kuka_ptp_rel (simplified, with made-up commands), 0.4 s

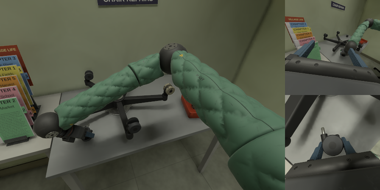R joints 92 3 -108 109 -111 99 136, 604 161 46, 40 -34 -85, -50 -86 11, 57. L joints -35 45 61 140 116 -48 141, 457 488 334, 78 -63 -7, -63 -77 -12, 110. Torso joints 604. Base. Head -12 37. Camera 143 -12 597, 78 -17 -61, -21 -98 1

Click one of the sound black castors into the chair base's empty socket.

R: PTP_REL {A1 7.16, A2 -3.77, A3 -3.82, A4 -0.76, A5 5.94, A6 0.42, A7 -13.42}
R: GRIP(47.6)
L: PTP_REL {A1 -0.01, A2 0.11, A3 0.03, A4 0.06, A5 -0.08, A6 0.07, A7 0.17}
